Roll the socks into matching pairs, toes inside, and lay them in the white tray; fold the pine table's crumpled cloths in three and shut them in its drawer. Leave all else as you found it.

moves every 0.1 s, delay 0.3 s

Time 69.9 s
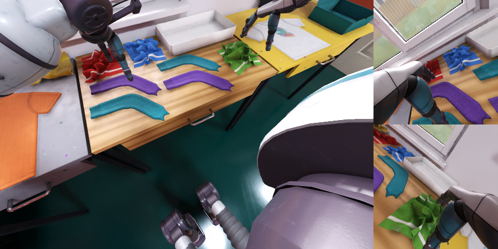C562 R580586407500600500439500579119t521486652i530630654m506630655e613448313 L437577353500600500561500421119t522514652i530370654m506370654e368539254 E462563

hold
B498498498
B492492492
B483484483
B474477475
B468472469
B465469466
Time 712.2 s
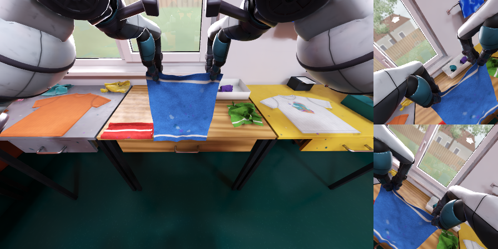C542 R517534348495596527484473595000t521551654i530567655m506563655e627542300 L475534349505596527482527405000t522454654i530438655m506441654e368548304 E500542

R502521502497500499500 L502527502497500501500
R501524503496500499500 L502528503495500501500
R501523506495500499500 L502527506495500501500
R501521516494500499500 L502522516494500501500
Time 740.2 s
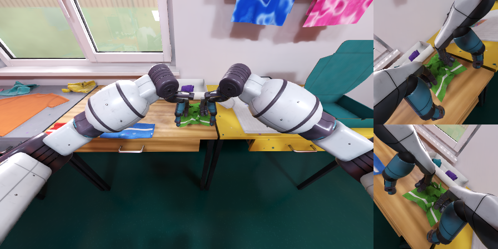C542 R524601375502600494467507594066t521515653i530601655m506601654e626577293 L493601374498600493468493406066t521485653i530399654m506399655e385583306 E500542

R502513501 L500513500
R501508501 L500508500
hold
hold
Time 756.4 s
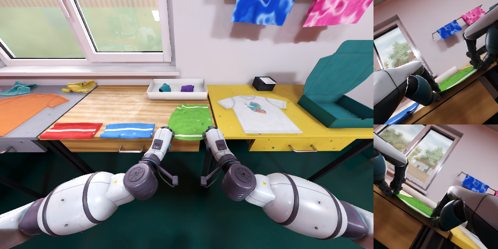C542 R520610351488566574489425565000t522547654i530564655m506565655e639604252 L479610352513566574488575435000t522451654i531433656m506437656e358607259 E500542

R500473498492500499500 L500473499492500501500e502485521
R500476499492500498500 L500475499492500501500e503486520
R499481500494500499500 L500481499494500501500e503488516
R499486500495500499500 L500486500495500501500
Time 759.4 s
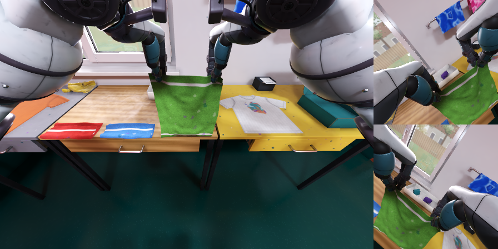C542 R518535349496596527484472595000t522549654i530564655m506563655e625549302 L477534349504596527482528405000t522451655i531434656m506437656e370547305 E500542

hold
hold
hold
R501499500
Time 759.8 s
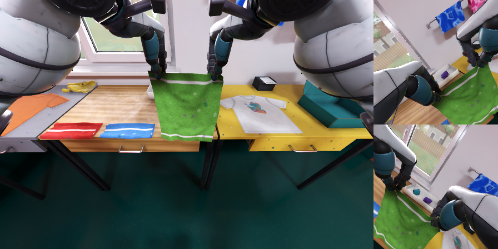C542 R518534348496596527484473595000t522549654i530564655m506563655e625548301 L477533349504596526482527405000t522451655i531434656m506437656e370546305 E500542

hold
hold
hold
hold
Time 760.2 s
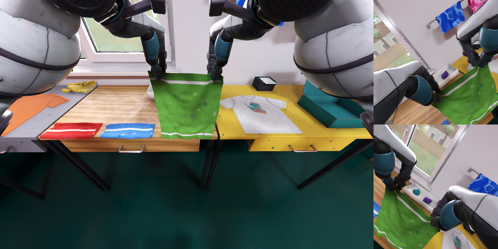C542 R518534348495596527484473595000t522549654i530564655m506563655e625548301 L477533349504596526482527405000t522451655i531434656m506437656e370546305 E500542

hold
hold
hold
hold
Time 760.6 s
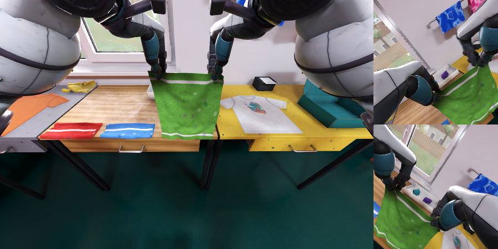C542 R518534348495596527484473595000t522549654i530564655m506563655e625548301 L477533349504596526482527405000t522451655i531434656m506437656e370546305 E500542

hold
R500507500499500500500 L500508500
R500515501 L500516500499500500500
R500523502498500500500 L500525501498500500500
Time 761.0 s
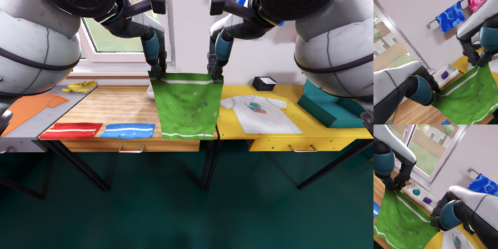C542 R518534348495596527484473595000t522549654i530564655m506563655e625548301 L477533349504596526482527405000t522451655i531434656m506437656e370546305 E500542

R500527502496500500500 L500529502497500500500
R500529503495500499500 L499531504496500501500
R500528507495500499500 L499528507495500501500
R500524519494500499500e499508500 L499524518493500501500e502508499
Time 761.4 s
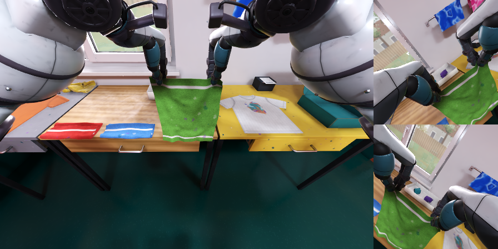C542 R518541349495597525484475595000t522549654i530564655m506563655e626553300 L477541349504597524482525405000t522451655i531434656m506437656e369552304 E500542

R501520530493500499500e495505503 L500521529492500501500e505505503
R501519535493500499500e492505505 L500519535493500501500
R500520534494500499500e491507505 L500520534494500501500
R500520532495500499500e491507505 L500520532495500501500
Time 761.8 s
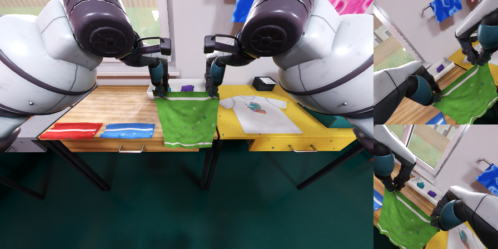C542 R518552354497599517484483597000t522549654i530565655m506563655e625557300 L477552355503599516482516403000t522452655i531434656m506437656e369556304 E500542

R500520531496500499500e492507505 L500520530496500501500
R501522530496500499500e493508504 L500522529497500501500
R500524530496500500500e492509504 L499523529497500501500
R500525529497500500500 L499525529497500500500
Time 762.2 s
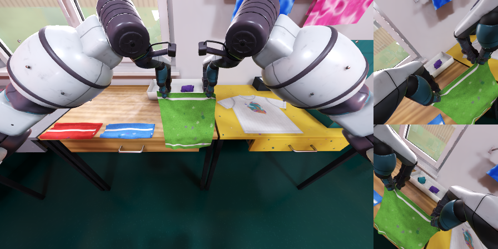C542 R518560367499600507484493598000t522549654i530565655m506563655e622560302 L477560368501600507482507402000t522452655i531434656m506437656e373559306 E500542

R500526528497500500500 L499526528497500500500
R501525528 L499525528498500500500
R501525528499500499500 L500524528
R501525528 L500525528500500500500
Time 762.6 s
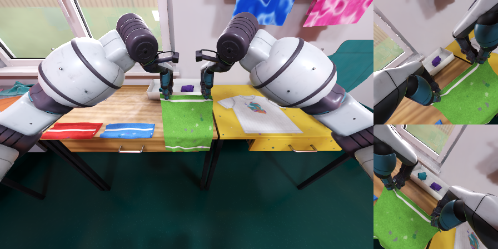C542 R519570379499600501484499599000t522549654i530565655m506563655e618563304 L477570380500600501482501402000t522451655i531434656m506437656e377563307 E500542

R500525529 L499525528
R501525529e492507502 L499525528e508506503
R501525529e492506503 L499525529
R501522530e490506504 L499521530
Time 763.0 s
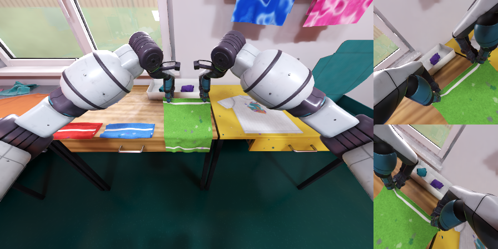C542 R519580391500600499483501599000t522549654i530565655m506563654e614567306 L478581391500600499482499402000t522451655i531434656m506437656e381567309 E500542

R501519531e488506506 L499519530
R501513530e487503507 L499513530
R501510528e487501507 L498509528
R501505523e489499506 L499504523
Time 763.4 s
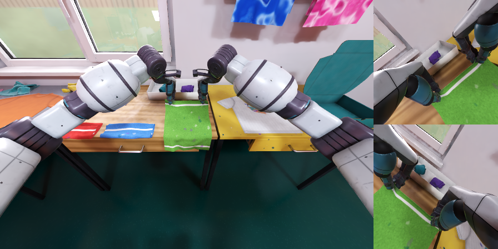C542 R519589402500600499483501599000t522549654i530565655m506563654e610569307 L478590402500600498482498402000t522451655i531434656m506438656e384569310 E500542

R501502517e492498505 L499502517
R501500509 L499501510
hold
R501499500
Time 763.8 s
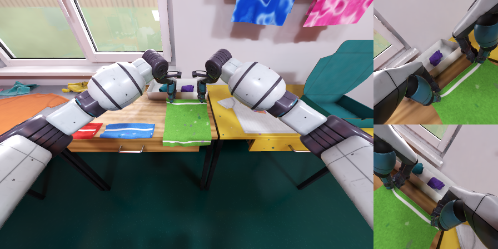C542 R519594414500600499483501599000t522549654i530565655m506563654e604570311 L478594414500600499482499402000t522451655i531434656m506438656e390569314 E500542

R501499500
hold
hold
hold
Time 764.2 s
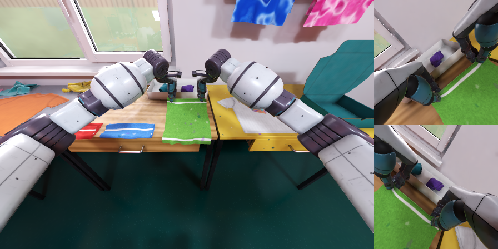C542 R519594416500600499484501599000t522549654i530565655m506563654e604569311 L478594416500600499482499402000t522451655i531434656m506438656e391569314 E500542

hold
hold
hold
hold
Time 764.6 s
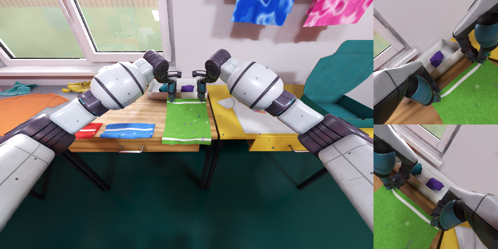C542 R519594416500600500484500599000t522549654i530565655m506563654e604569311 L478594416500600499482499402000t522451655i531434656m506438656e391569314 E500542

R501499503 L499499503
R500499507 L499499506
R500499509 L500500507
R500500509 L499500508
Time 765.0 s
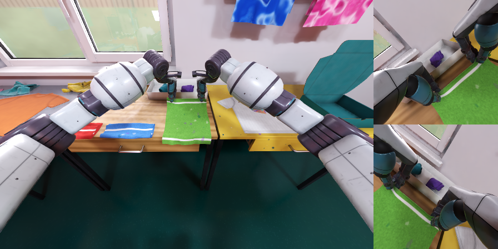C542 R519594416500600500484500599000t522549654i530565655m506563654e604569311 L478594416500600499482499402000t522451655i531434656m506438656e391569314 E500542

R500499508 L500500508
R500499508 L500499507
L500499504
hold
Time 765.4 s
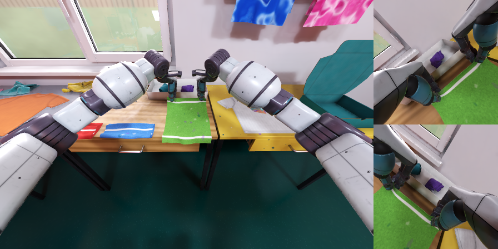C542 R519595419500600499483501599000t522549654i530565655m506563654e601569312 L478595419500600499482499402000t522451655i531434656m506438656e393569315 E500542

hold
hold
hold
hold
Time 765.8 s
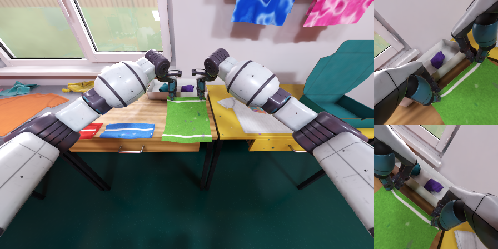C542 R519594421500600500484500599000t522549654i530565655m506563654e600569313 L478595420500600499482499402000t522452655i531434656m506438656e394569315 E500542

R500503498 L500503498501500500500
R500507494502500501500 L500506496502500500500
R500509488504500501500 L499508492504500500500
R501509484506500501500 L499508488505500499500
R501508479507500501500 L499508481507500499500
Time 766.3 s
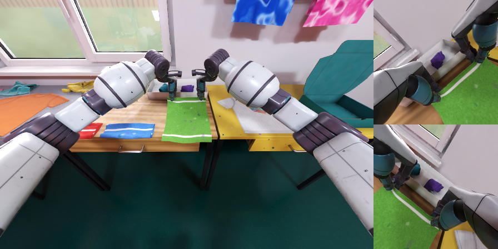C542 R519596420500600501484499599000t522549654i530565655m506563654e602570312 L479596420500600501482501402000t522452655i531434656m506438656e393570315 E500542

R500507475509500502500e524513481 L500507476509500499500
R501506473510500502500e525513479 L499508473510500498500
R501507473511500502500e524515478 L500508473511500498500
R500508473511500502500e522517477 L500508474512500498500e477514477
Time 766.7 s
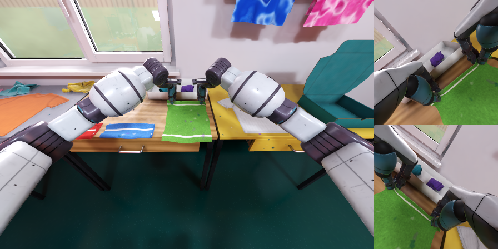C542 R519599412498599511484488598000t522549654i530565655m506563654e610576305 L478599413501599511482511402000t522451655i531434656m506438656e385575309 E500542

R501509473512500502500e520517476 L500509475512500498500
R501508474512500502500e519517475 L499508475511501498500
R501509474511500502500e517518476 L500509474511501498500
R500509474511500502500e515517476 L500508475511500498500
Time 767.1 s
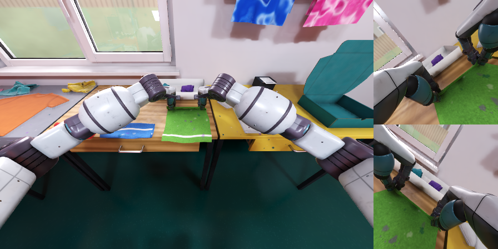C542 R519602401495596528485472595000t522549654i530565655m506563654e619582295 L478602403505596528483529406000t522451655i531434656m506438656e376582299 E500542

R500509474510500501500e514516477 L500509475510500498500
R500507476509500501500e511514479 L500506477509500499500
R500506479508500501500e509513481 L499506479508500499500
R500504484506500501500e507510485 L500504484506500499500
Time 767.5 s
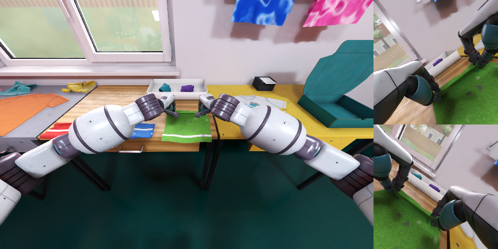C542 R519605391493590543486456589000t522549654i530565655m506563654e626590285 L478605393508590543484544412000t522451655i531434656m506438656e369589289 E500542

R500504488504500501500e505507489 L500505488504500499500
R500503494 L500503494
L500501498
hold
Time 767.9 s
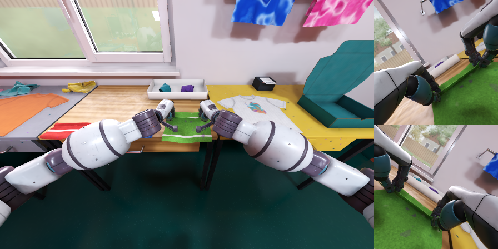C542 R519607384491585551486448584000t522549654i530564655m506563654e629594279 L478606386510585551485552416000t522451655i531434656m506438656e365593283 E500542

hold
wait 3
R500501501
hold
hold
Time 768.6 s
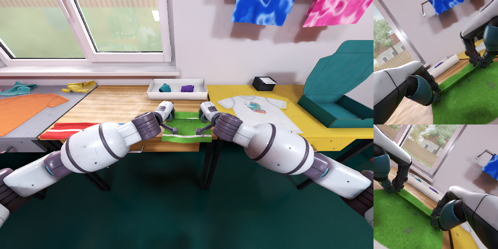C542 R518607384491585552486448584000t522549654i530564655m506563654e629594278 L478607385510585551485552416000t522451655i531434656m506438656e365593283 E500542

hold
R499498500t500510496i499492497m500499499 L500498501t501489496i499507497m500503498
R499496500t500499498i500503500m500509500 L501497501t500500498i499496499m500493499
R498495500t500487499i500516501m500515500 L502496500t500513499i499487499m500482500
R498496498501500500500t500483500i500520501m500519501 L502496499t500518499i500481500m500479499
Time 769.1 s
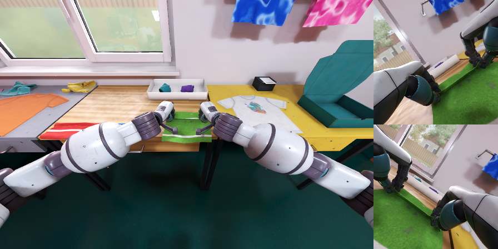C542 R518607384491585552486448584000t522548654i530564655m506563654e629594278 L478606385510585551485552416000t522451654i531434656m506438656e365593283 E500542

R499496496t500484500i500520500m500515500 L501496496501500500500t500517500i500484500m500484500
R500496494502500500500t500492500i500508498 L500496494502500500500t500509500i500492500
R500496493i500502499 L500496492502500500500t500503500
R499496492501500500500 L500495492502500500500
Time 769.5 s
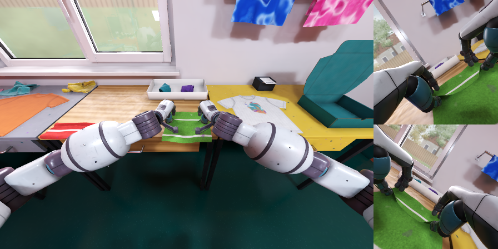C542 R518605383491585552486447584029t521533653i530583656m506582654e628594279 L478605385510585552485553416029t521467653i530416655m506417654e366593283 E500542

R499494491501500500500 L501495491
R500494491501500500500 L501494491
R500496494 L500496494
hold
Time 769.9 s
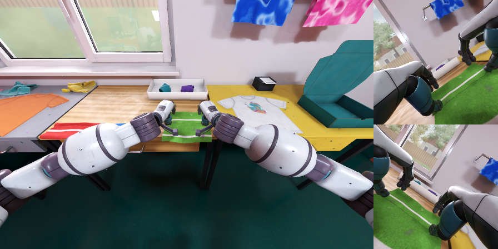C542 R517603380491584554486445583034t522530653i530585655m506585654e629595277 L478603381510584554485555418035t521470653i530414655m506415655e365594282 E500542

hold
hold
R499497494t500499500i500501500m500501501 L500496493501500500500t500501500i500499500m500498500
R498493487501500501500t500495500i500505500m500505501e504497498 L500492486t500505500i500495500m500495500
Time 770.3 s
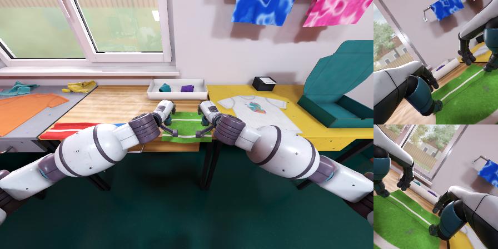C542 R517602378491583555487445582034t522530653i530585655m506585654e630595277 L478602380510584554485555418035t521470653i530414655m506415655e364593281 E500542

R497490478502500501500t500492500i500508500m500508500 L500490477501500499500t500508500i500492500m500492500e493497494
R497490472502500500500t500490500i500510500m500510500 L500490471502500499500t500511500i500490500m500490500e491497492
R497494465502500500500t500489500i500511500m500511500 L500493464503500500500t500511500i500489500m500489500e491501487
R498498460503500500500t500491500m500508500 L501498459503500500500t500508500e491506483
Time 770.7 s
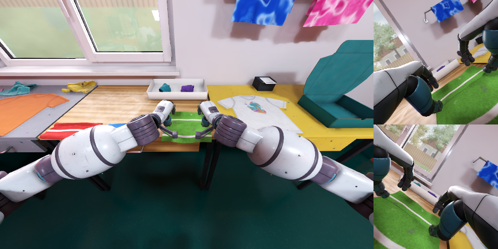C542 R517600374490582556487443581043t521526653i530590655m506590655e631594276 L478599375510583555485556418043t521474653i530410655m506410655e362593280 E500542

R499504455504500501500 L501504454504500500500e490510478
R499510453506500501500t500498500 L501510452505500499500t500502500e490513474
R500516462507500501500 L500516461507500499500e492515472
R500521474508500501500 L500521474508500499500e494516473
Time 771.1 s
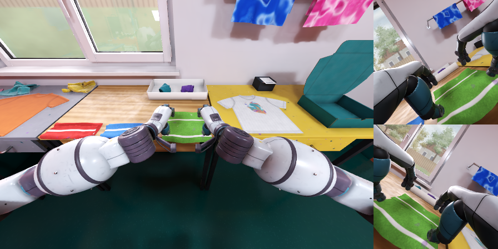C542 R516599357490580559487440579065t521515653i530600655m506601655e634596270 L478598358511580559485560422065t521484653i530399655m506399655e358595273 E500542

R501527488509500501500 L500528489509500499500e497517474
R500532498509500501500 L499533498509500499500e499517475
R500530503509500501500 L499531502509500499500e500515480
R500524504507500501500 L499525503507500499500
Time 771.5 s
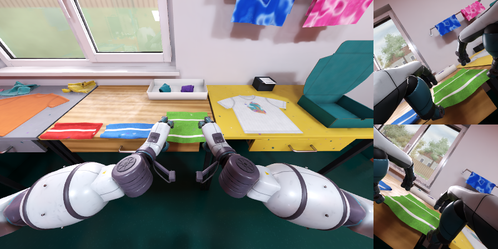C542 R516606346488572568488431571066t521515653i530601655m506601655e637603258 L478605347513572568487569429066t521485653i530399655m506399655e355601262 E500542

R501514503504500501500 L500513503504500499500
L500505501
hold
hold
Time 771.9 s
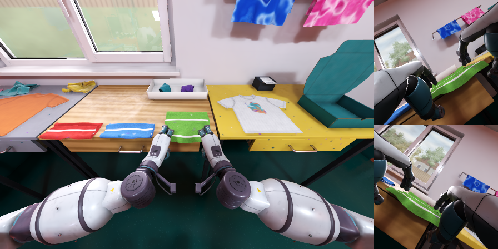C542 R516615347487565575489424564066t521515653i530601655m506601655e636607252 L478614348514565575488576436066t521485653i530399655m506399655e355606256 E500542

R500501506 L500501507
R500502512 L500502513
R500503516 L500503516
R501503516 L499503515
